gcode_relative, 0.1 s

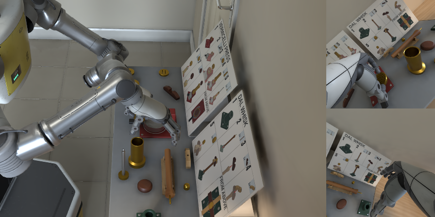R 663 -301 343, 0 0 -100, 100 0 0, 104, tips 9 -10 133, 25 112 135, 7 113 135, -11 113 131. L 564 -3 103, 0 0 -100, -100 0 0, 22, tips 15 -24 122, 17 -76 123, 7 -48 68, -11 -46 60. Camera 816 -1324 1397, -9 73 -68, 98 17 5

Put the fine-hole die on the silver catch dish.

T2 G91 G1 X10.1 Y14.8 Z2.7 A0.0 B0.0 C0.0 S7.6
